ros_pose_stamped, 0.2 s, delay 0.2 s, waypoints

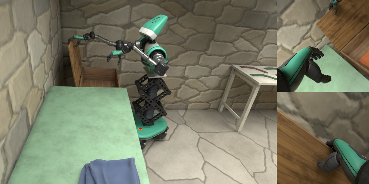R 821 -130 1127, 55 1 -84, 84 0 55, 36, tips 16 26 123, 21 79 125, 4 75 124, -12 75 122, -28 98 105. L 440 236 1106, 21 -5 -98, -94 25 -22, 74, tips 15 -2 124, 21 -91 125, 4 -91 125, -13 -93 121, -27 -90 109. Base. Camera 613 1967 1750, -21 -86 -47, -98 18 11
right_pose: {position: {x: 0.8210, y: -0.1304, z: 1.1274}, orientation: {x: 0.677, y: 0.678, z: 0.207, w: 0.198}}
right_gripper: {position: 0.0363}
right_thumb: {thumb_x: 0.0157, thumb_y: 0.0258, thumb_z: 0.1229}
right_index: {index_x: 0.0208, index_y: 0.0792, index_z: 0.1247}
right_middle: {middle_x: 0.0041, middle_y: 0.0750, middle_z: 0.1244}
right_ring: {ring_x: -0.0123, ring_y: 0.0748, ring_z: 0.1219}
right_little: {little_x: -0.0276, little_y: 0.0983, little_z: 0.1055}
left_pose: {position: {x: 0.4404, y: 0.2362, z: 1.1055}, orientation: {x: -0.608, y: 0.787, z: -0.086, w: 0.068}}
left_gripper: {position: 0.0744}
left_thumb: {thumb_x: 0.0148, thumb_y: -0.0019, thumb_z: 0.1245}
left_index: {index_x: 0.0209, index_y: -0.0914, index_z: 0.1254}
left_middle: {middle_x: 0.0043, middle_y: -0.0913, middle_z: 0.1255}
left_ring: {ring_x: -0.0127, ring_y: -0.0925, ring_z: 0.1214}
left_little: {little_x: -0.0273, little_y: -0.0903, little_z: 0.1088}
base: {forward: 0.0000, left: 0.0000, turn_left: 0.000}

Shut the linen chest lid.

right_pose: {position: {x: 0.8221, y: -0.1311, z: 1.1228}, orientation: {x: 0.675, y: 0.679, z: 0.207, w: 0.201}}
right_gripper: {position: 0.0424}
right_thumb: {thumb_x: 0.0146, thumb_y: 0.0193, thumb_z: 0.1244}
right_index: {index_x: 0.0208, index_y: 0.0777, index_z: 0.1258}
right_middle: {middle_x: 0.0042, middle_y: 0.0768, middle_z: 0.1251}
right_ring: {ring_x: -0.0124, ring_y: 0.0743, ring_z: 0.1219}
right_little: {little_x: -0.0279, little_y: 0.0993, little_z: 0.1052}
left_pose: {position: {x: 0.4398, y: 0.2360, z: 1.1048}, orientation: {x: -0.608, y: 0.787, z: -0.085, w: 0.067}}
left_gripper: {position: 0.0743}
left_thumb: {thumb_x: 0.0149, thumb_y: -0.0022, thumb_z: 0.1244}
left_index: {index_x: 0.0209, index_y: -0.0912, index_z: 0.1254}
left_middle: {middle_x: 0.0043, middle_y: -0.0911, middle_z: 0.1254}
left_ring: {ring_x: -0.0129, ring_y: -0.0927, ring_z: 0.1211}
left_little: {little_x: -0.0280, little_y: -0.0935, little_z: 0.1074}
base: {forward: 0.0000, left: -0.0006, turn_left: 0.000}
